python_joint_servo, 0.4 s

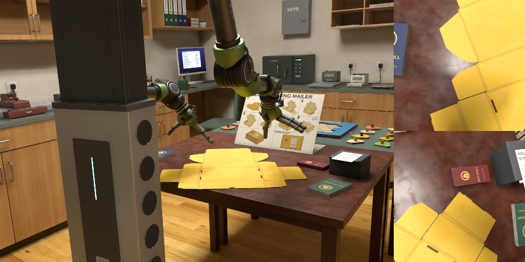R joints 1 16 68 18 -56 93, 647 -257 138, 28 -42 -87, -38 -88 30, 126, tips 0 -101 129, 12 103 128, -12 103 128. L joints -9 -1 85 33 -62 79, 538 125 120, 41 12 -91, 0 -99 -13, 126, tips 0 100 129, 12 -103 128, -12 -103 128. Torso joints 820. Base. Camera -838 -665 501, 86 47 -21, 47 -88 -4
right.servo_j([0.023, 0.273, 1.179, 0.318, -0.981, 1.628])
right.gripper.move(0.126)
right.move_thumb(0.000, -0.101, 0.129)
right.move_index(0.012, 0.103, 0.128)
right.move_middle(-0.012, 0.103, 0.128)
left.servo_j([-0.158, -0.019, 1.486, 0.583, -1.076, 1.373])
left.gripper.move(0.126)
left.move_thumb(0.000, 0.100, 0.129)
left.move_index(0.012, -0.103, 0.128)
left.move_middle(-0.012, -0.103, 0.128)
torso.move(0.820)
base.move(0.000, 0.000, 0.000)

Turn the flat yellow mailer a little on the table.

right.servo_j([0.014, 0.275, 1.177, 0.310, -0.979, 1.640])
right.move_thumb(0.000, -0.103, 0.126)
right.move_index(0.012, 0.102, 0.129)
right.move_middle(-0.012, 0.102, 0.129)
left.servo_j([-0.146, -0.017, 1.481, 0.592, -1.080, 1.359])
left.move_thumb(0.000, 0.103, 0.127)
left.move_index(0.012, -0.102, 0.129)
left.move_middle(-0.012, -0.102, 0.129)
base.move(-0.007, -0.020, -0.088)
